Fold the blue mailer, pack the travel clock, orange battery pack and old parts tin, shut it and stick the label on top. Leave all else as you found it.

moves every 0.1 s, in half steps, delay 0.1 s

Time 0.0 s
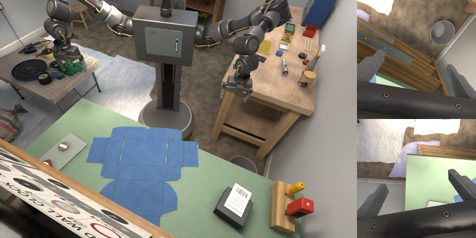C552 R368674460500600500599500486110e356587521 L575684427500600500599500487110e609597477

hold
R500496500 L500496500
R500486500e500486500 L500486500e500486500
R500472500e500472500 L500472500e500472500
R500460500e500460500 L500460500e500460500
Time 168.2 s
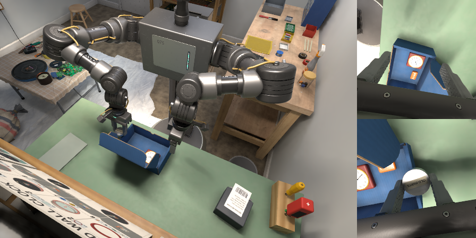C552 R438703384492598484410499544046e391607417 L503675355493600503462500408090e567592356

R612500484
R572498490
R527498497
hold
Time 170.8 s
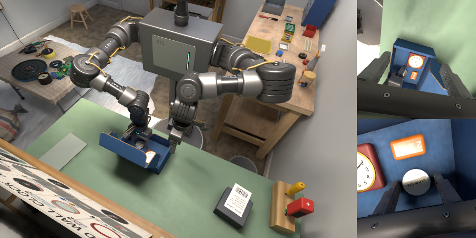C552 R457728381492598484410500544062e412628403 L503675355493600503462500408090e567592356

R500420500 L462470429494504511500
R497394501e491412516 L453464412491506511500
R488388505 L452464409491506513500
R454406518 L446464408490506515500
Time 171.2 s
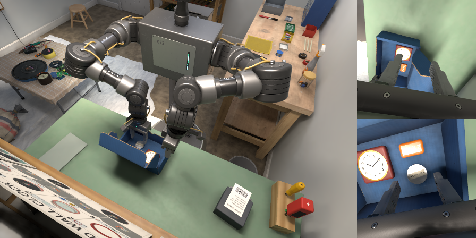C552 R456712381492598484410500544062e411617405 L495670341487599500459494409050e564591356

R416438532 L440466410491506513500e451492505
R387470538 L429474417492504510500
R375488536504500497514 L415480426493502505500
R376502514509500489500e385508580 L407488437
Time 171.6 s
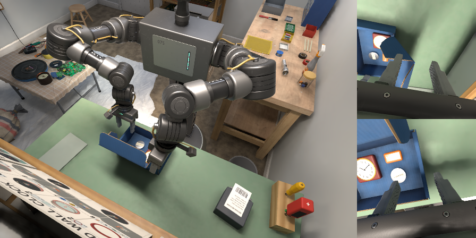C552 R439700388492598484410500544062e396605415 L482664323478598495457486411050e553590357

R378508485516498479532 L401496448
R389514457522496473500 L398502469499500502500
R398518441525496468522 L400508491
R409518436525496468500 L416512515
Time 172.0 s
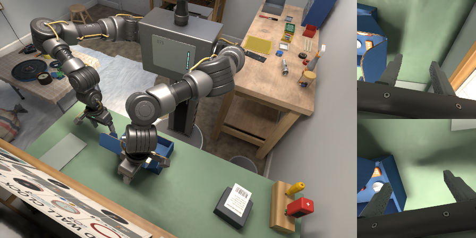C552 R415702384508600496410509543101e375609430 L462663315478597495457485411050e527594362

R418516437524496470500e526524466 L430514537
R445508456516498479500e535510462 L458510552500500500500
R474502477 L485504565505500498500
L504500571509500496500
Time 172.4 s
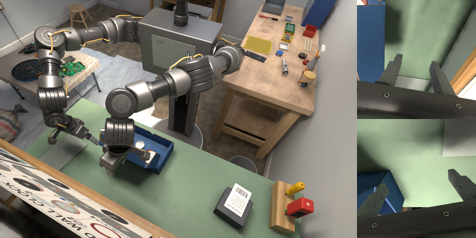C552 R400705373527596511412520543110e377615426 L449666323478597495457486411050e514598368

L510500574510500494500
L512510569513500493500
L518526558517500494497
L526540556515500494497e532510479
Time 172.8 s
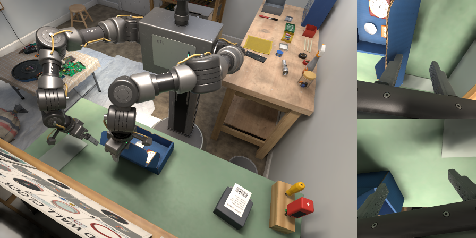C552 R399705373527596510412520543110e378615425 L452667337482598502457494410050e519595366

L529542555508500498495
L529536559
L531532560497500501495
L531528560495502502500
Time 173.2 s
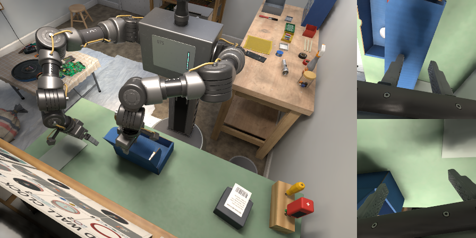C552 R400705373527596510412520543110e378615425 L457674349484598507457499410040e527598361

L530526562494502503500
R520510493 L526526553491500504500
R548528483 L520526538487500507500
R572538473 L514524528484500507500
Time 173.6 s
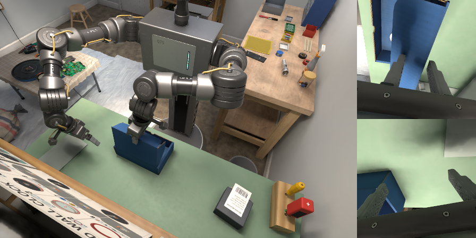C552 R402706372527596510412520543110e379615424 L463678361481598501456492410040e536600356

R581538465 L512524523484500507500e511500497
R591532459 L512526523484500507500
R605526455 L512526523483500506500
R614520451 L511528522482500508500
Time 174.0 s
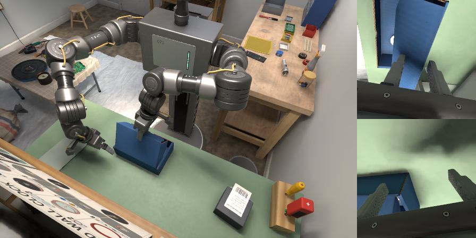C552 R420713365527596511412520543110e387621416 L466682367475596491457480412040e539600355

R614516451 L510528519482500508500
R601514462 L510528519482500508500
R582512479 L510528519482500508500
R553508495 L510536519480500507500
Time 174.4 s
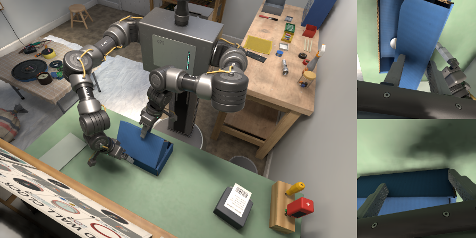C552 R442717356526596511412519543110e405626406 L468687372469593479459467415041e537601355

L510546524475500509500e437496523
R508502502 L510552524473500512500e417492534
L507556520473500512503e399492547
R502502505501498498500 L506556515479500509500e396512552
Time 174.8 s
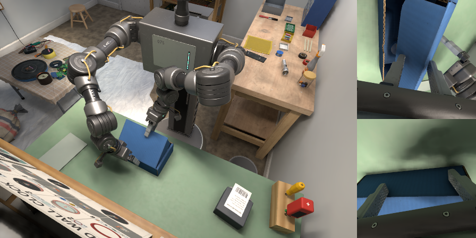C552 R447717355526596510412519544110e409627404 L471695377462585463463450422041e526601360

L507556513485500506500
L506542510491500504497
hold
L501506498498500499496
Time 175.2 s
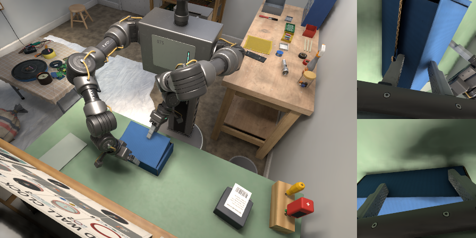C552 R447717355527596510412520544110e408628404 L472704380458579456465441427043e509605368

hold
hold
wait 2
L504504509509500496528
L510508519518500492500
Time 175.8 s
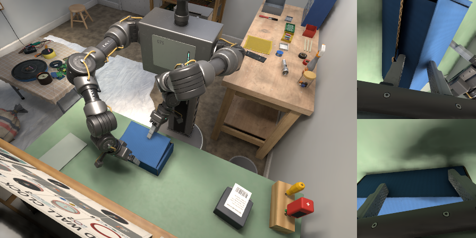C552 R447717355527596510412520544110e408628404 L473704380459580456465441427042e508606369

L513508526522500489500
L512508525522500489500
L507512520524500490500
L506518515525500488500
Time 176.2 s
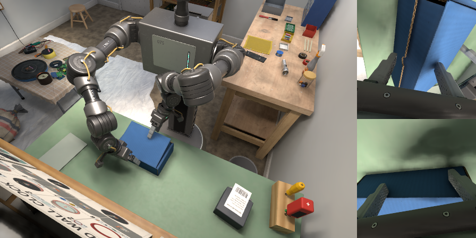C552 R447717356527596510412520543110e408628404 L475706385464587467461454420070e515606363

L506522510525500488500
L504522509524500490500
L503520506516500493500
L501518503
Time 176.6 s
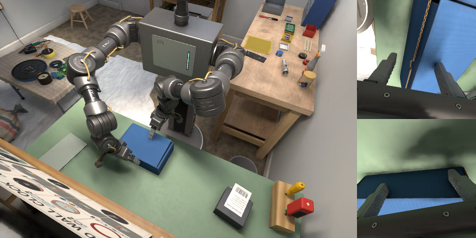C552 R447717356527596510412520543110e408628404 L476710387472594482458471414070e524611357

L501518503
L500516500
L500510500
hold
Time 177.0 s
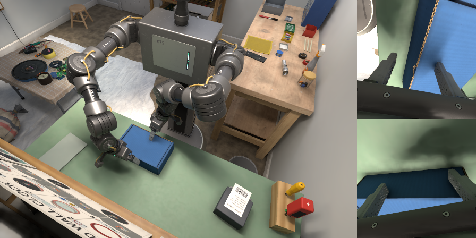C552 R447717356527596510412520543110e408628404 L476713387473595484458474413070e525614356

hold
L500506500
R501500498 L504508497
R507500495500506500500 L515508490503506499500
R515500490500512500500 L530508478503512499500
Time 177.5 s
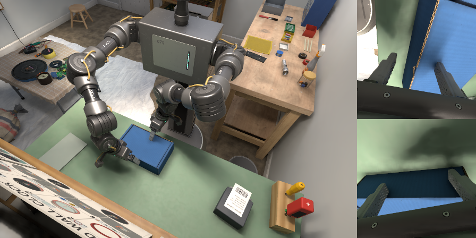C552 R447717356527596510412520543110e408628404 L476713387472595484458473413070e525615356

R522502485500518500500 L545508463501518498500e580508471
R529502481500522500500 L554508457501520498500e593508472
R530500482500524500500 L558508452502522496500e606512474
R531500485500524500500 L558508452504524497500e615516479
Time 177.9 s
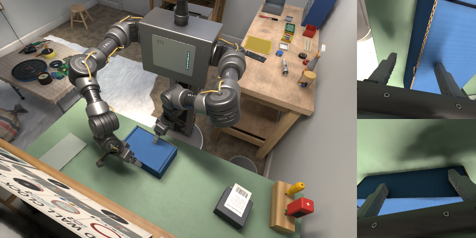C552 R451717353528596507418520553110e410629404 L483713382470595487448472419070e539616351

R531500485500524500500 L556508453504524497500
R531500485501524498500 L554508452501522498500
R528500486501520498500 L548508458501518498500
R522502489500516500500 L540508465502514496500
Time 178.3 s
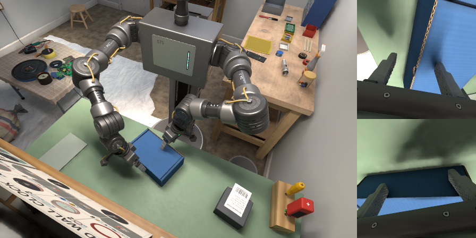C552 R457717350529596502428520566110e412631403 L494713373469595493434473430070e561618348

R513502493500510500500 L523508479502508496500
hold
hold
R500500500
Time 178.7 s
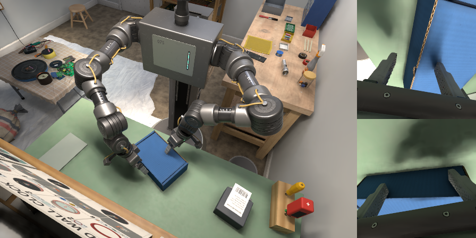C552 R460717349529596500433520572110e414632402 L498713368468595495429473435070e570619348

hold
R497476496 L506484497
R490434490 L513442498
R482412495502508501500 L530418487496498503464
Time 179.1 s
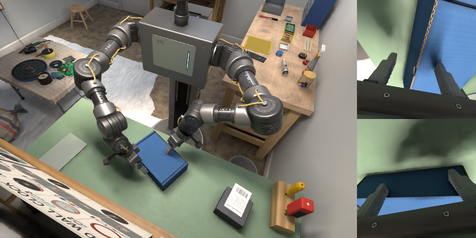C552 R460716349529596500433520572110e413631402 L499713368469595495429473434070e570618348

R483418514504524502500 L558428470485496510500e595458527
R487440532506540506495e457464520 L579454452477494517500e631490536
R490456538508550507500e452474521 L589472442475492520500e654518548
R491464541509554505493e456476521 L592480437476492519500
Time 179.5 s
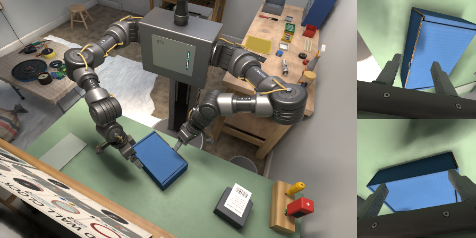C552 R457700351527596497445518582110e408621405 L509698362463592486433463435048e588610353

R488466546509556505500e460468523 L593480435474494518500
R489466549509556505497e470462522 L592482441473494520500
R490466552509556505500e478462520 L596486446473492520500
R491464550509556505500e482456520 L600490450471490519500
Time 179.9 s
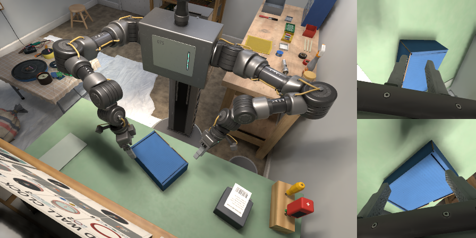C552 R455693360521597493481511598100e399615410 L528695349451582468443443441034e621620369

R491466550511556506500e487452520 L603496454472486517500
R489468549511556504495e494450519 L605500462473482515500
R489468549510558503500e495448522 L608504470473482515500
R489466549509556505500e499446522 L608506475473482515500
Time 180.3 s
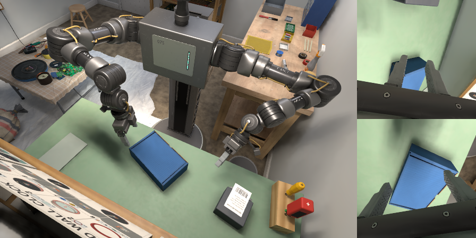C552 R453685370514599492521505598095e396605414 L549693339446567449456426449034e645633395

R491466550511556506500e504444523 L609508476472482514500
R491466550511556506495e503452520 L609510476472482514500
R490466547509556505500e503450524 L609510476473482515500
R491474536507544504500e506456522 L584506480480484512500
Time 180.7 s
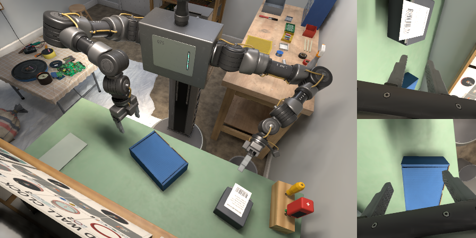C552 R451678380508599493558501581090e396595419 L572695333448550431471413459034e654642421

R494488519 L542502491488492505500e504508530
L511500497
hold
hold
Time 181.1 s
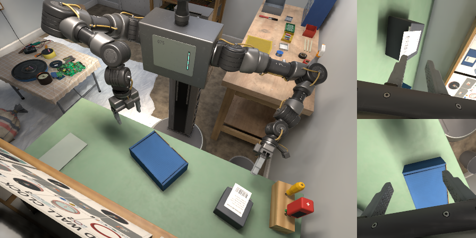C552 R450675385505600495573500568090e397589422 L584696331450540423478408466034e655645430

hold
R502498501 L499500502
R502498501
R502498501
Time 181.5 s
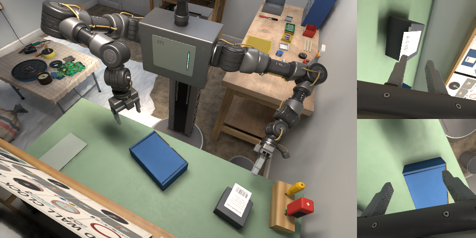C552 R450675385505600495573500568090e397589422 L583696331450540423478409466034e655645430

hold
R499498502
R499498502500502500500
hold
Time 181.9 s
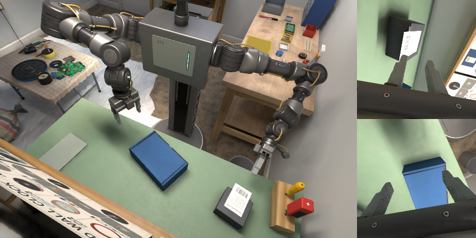C552 R450675385505600495573500569090e397589422 L583696331450540423478409466034e655645429

L498500499
L495508497495498504500
L491518495489496508500e495500472
L491524495485496510500e494482449
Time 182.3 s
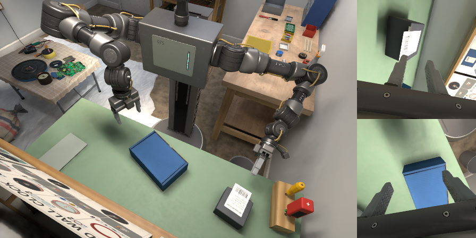C552 R450674385505600495573500568090e397589422 L583696331450539423479408467034e655645429

L497524494484496507500e488468423
L497524494483496506500e477466393
L493524496484496509500e465480382
L490524497485494510500e456506385
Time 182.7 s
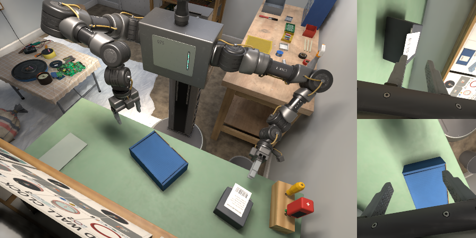C552 R450674385505600495573500568090e397589422 L582701329450528418485404477034e653640414

L485530485481494510500e439540379
L479542472477494512500e425574383
L474536468483494511500e439572421
L478518470492496507500e471544470
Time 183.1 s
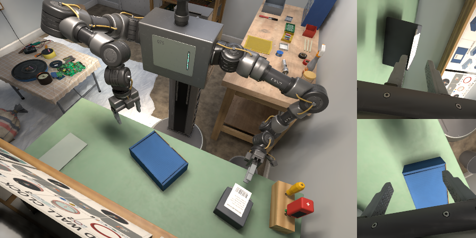C552 R450674386505600495573500568090e397589422 L579708326451513414493401489034e641646390

L483500472e492516493
L486496476e498506499
L489498483e500502500
hold
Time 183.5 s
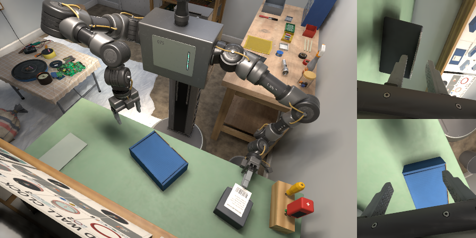C552 R450674386505600495573500568090e397589422 L575710321452508413496400493034e637652386

hold
R500500500
hold
L500500500500500500466
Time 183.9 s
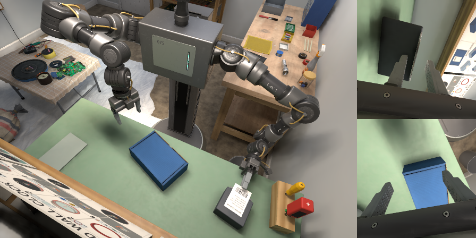C552 R450674385505600495573500568090e397589422 L574710319452508412496400493034e637652386

L500500500
hold
hold
hold
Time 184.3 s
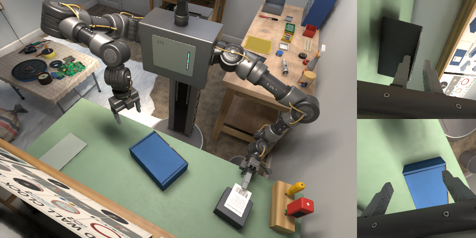C552 R450674385505600495573500568090e397589422 L574710319452509412496400492016e637652386

hold
L502492501503500499500
L503470504505500498500
L503446511509500496500e543452554
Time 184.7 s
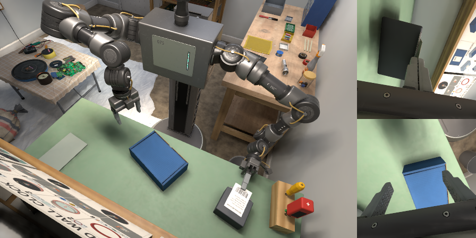C552 R450674385505600495573500568090e397589422 L574710319452509413495400492000e637652387

L498426515510500494500
L482424515510502494500
L439448515505504498500
L403478515503506499500
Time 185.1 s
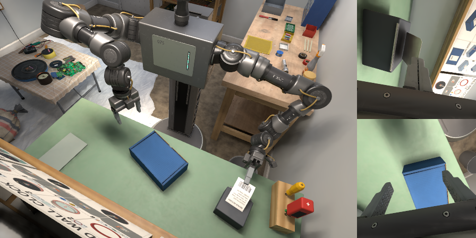C552 R450674386505600495573500568090e397589422 L573697322453516413492401486000e646641398

L386498512500508500500
L385502514500508500500
L386502517500506500500
L385500519500506500500
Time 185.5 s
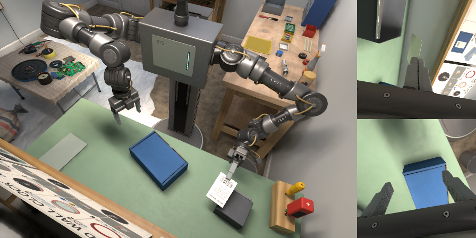C552 R450675385505600495573500568090e397589422 L552695325449517416491402485000e639648388

L384502523500506500500e421562431
L387502527500506500500e416564437
L389502535500508500500e411578455
L394502547500508500500e417598481
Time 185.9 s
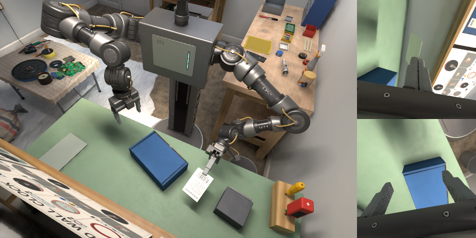C552 R450674385505600495573500568090e397589422 L528695330445518418490402485000e623661374

L401502560499506502500e418622507
L408502568499506502500e414638535
L413502575e412650561
L417500580500504500500e402652590
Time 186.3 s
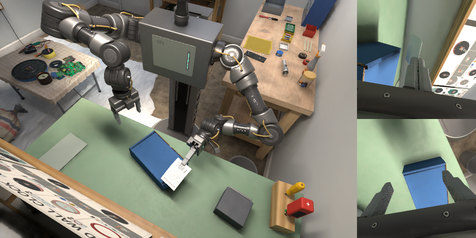C552 R450674385505600495573500568090e397589422 L507695341441518421490402486000e606684375

L418500583500506500500e397644617
L421500582497506501500e393626635
L421500582497504501500e390606650
L429500571498504499500e402576640
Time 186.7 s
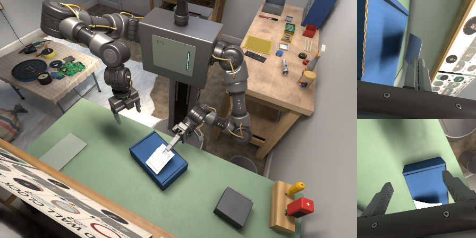C552 R450675385505600495573500568090e397589422 L490696358438518424489402486000e584714398

L458500543e443538587
Le484512530
L500500500
hold
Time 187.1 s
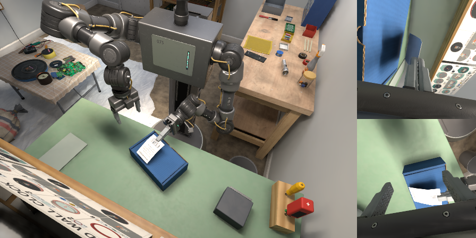C552 R450674386505600495573500568090e397589422 L481696368437518425488402487000e571724417

R501500498500500500466
R518516476 L502510505503500499500e508502511
R545538443500498500460 L507526508507500495500e515506531
R566554418500498500460 L511538509508500493500e519506531
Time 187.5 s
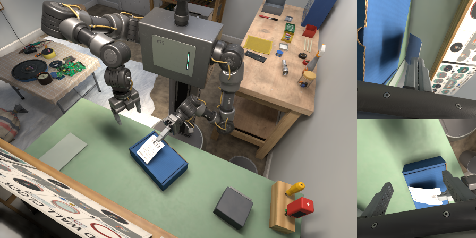C552 R451675384505600495573500568090e398590420 L481696368437518425488402486000e572724418

R571558409500498500460 L512538507507500495500e524502515
R568556410500498500460 L509536505e526498503
R564554412499498502460 L503534506504500497500e525496500
R545554438497500501460 L502524505e516498500
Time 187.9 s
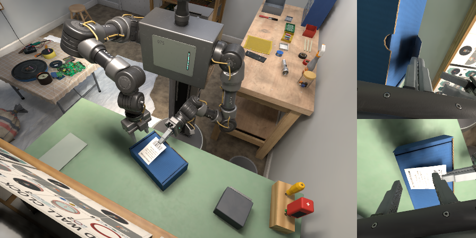C552 R465687366505600496572499569050e417599408 L483704370438524426485403481000e576724422

R523554471497500501463 L503510504e507498499
R504552493
R497550501498500499500
R497552501
